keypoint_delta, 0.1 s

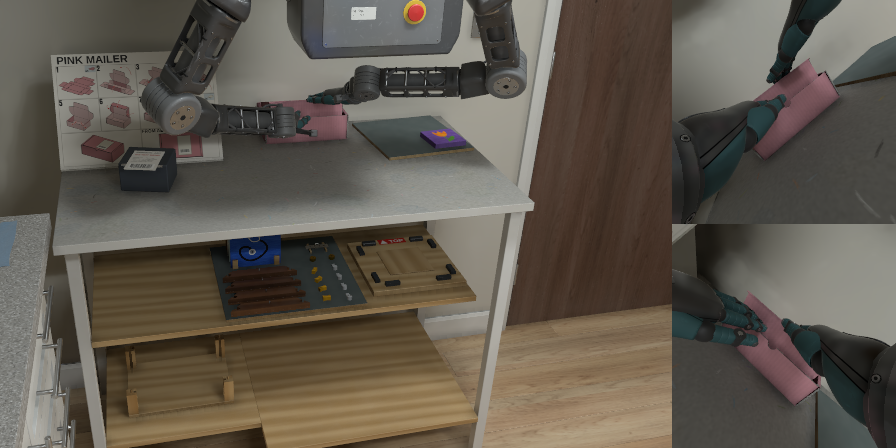R 8 757 2028, -15 96 24, -51 -29 81, 28, tips 56 104 74, 26 143 98, 4 151 105, -17 145 97. L -94 800 1964, 1 90 44, -2 44 -90, 28, tips 56 -104 74, 27 -144 97, 5 -149 106, -17 -144 98. Base. Camera 1732, 2 47 88, 100 -4 0

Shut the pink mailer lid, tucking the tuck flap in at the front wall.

R501512496500500501500500501i501502496m500502497r500500500 L507499472499501494498508488t500500500i500500499m498499499r500500500 B500500500
